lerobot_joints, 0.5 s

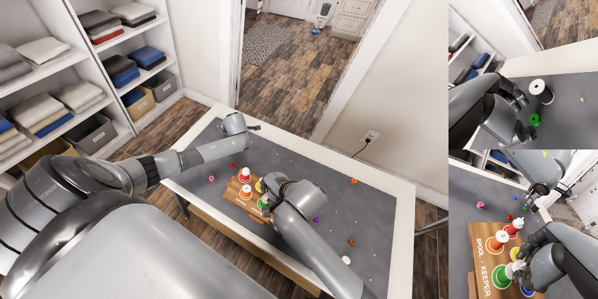R joints 20 27 -63 116 12 -66 31, 417 68 119, -1 0 -100, 71 71 -1, 16, tips 16 30 124, 25 63 124, 6 62 124, -14 43 56. L joints 20 34 -34 79 3 -70 81, 617 334 53, 0 0 -100, -72 -70 0, 37, tips 16 -20 124, 26 -74 125, 6 -73 125, -13 -40 67. Torso joints 776. Camera 112 42 723, 50 34 -80, 55 -83 0
{"right_j1.pos": 20.2, "right_j2.pos": 26.5, "right_j3.pos": -63.0, "right_j4.pos": 115.5, "right_j5.pos": 12.1, "right_j6.pos": -66.1, "right_j7.pos": 30.9, "right_grip.pos": 17, "right_thumb_x.pos": 16.3, "right_thumb_y.pos": 30.1, "right_thumb_z.pos": 123.6, "right_index_x.pos": 25.0, "right_index_y.pos": 63.3, "right_index_z.pos": 124.5, "right_middle_x.pos": 5.6, "right_middle_y.pos": 62.0, "right_middle_z.pos": 124.5, "right_ring_x.pos": -13.6, "right_ring_y.pos": 43.1, "right_ring_z.pos": 56.5, "left_j1.pos": 20.1, "left_j2.pos": 33.7, "left_j3.pos": -34.1, "left_j4.pos": 78.5, "left_j5.pos": 2.7, "left_j6.pos": -69.8, "left_j7.pos": 80.8, "left_grip.pos": 38, "left_thumb_x.pos": 16.5, "left_thumb_y.pos": -20.2, "left_thumb_z.pos": 123.7, "left_index_x.pos": 26.0, "left_index_y.pos": -73.9, "left_index_z.pos": 124.7, "left_middle_x.pos": 5.6, "left_middle_y.pos": -73.4, "left_middle_z.pos": 125.1, "left_ring_x.pos": -13.1, "left_ring_y.pos": -40.4, "left_ring_z.pos": 66.6, "t1.pos": 776.5}

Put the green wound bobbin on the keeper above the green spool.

{"right_j1.pos": 19.3, "right_j2.pos": 26.4, "right_j3.pos": -63.6, "right_j4.pos": 113.5, "right_j5.pos": 11.0, "right_j6.pos": -63.7, "right_j7.pos": 30.8, "right_grip.pos": 1, "right_thumb_x.pos": 17.2, "right_thumb_y.pos": 41.0, "right_thumb_z.pos": 120.7, "right_index_x.pos": 24.0, "right_index_y.pos": 57.9, "right_index_z.pos": 122.9, "right_middle_x.pos": 5.6, "right_middle_y.pos": 56.9, "right_middle_z.pos": 122.6, "right_ring_x.pos": -13.5, "right_ring_y.pos": 43.2, "right_ring_z.pos": 56.5, "left_j1.pos": 21.1, "left_j2.pos": 31.7, "left_j3.pos": -35.4, "left_j4.pos": 73.3, "left_j5.pos": 1.4, "left_j6.pos": -66.5, "left_j7.pos": 82.1, "left_grip.pos": 27, "left_thumb_x.pos": 16.6, "left_thumb_y.pos": -26.7, "left_thumb_z.pos": 122.6, "left_index_x.pos": 25.7, "left_index_y.pos": -68.7, "left_index_z.pos": 124.7, "left_middle_x.pos": 5.6, "left_middle_y.pos": -67.4, "left_middle_z.pos": 123.9, "left_ring_x.pos": -13.1, "left_ring_y.pos": -40.4, "left_ring_z.pos": 65.5, "t1.pos": 776.4}
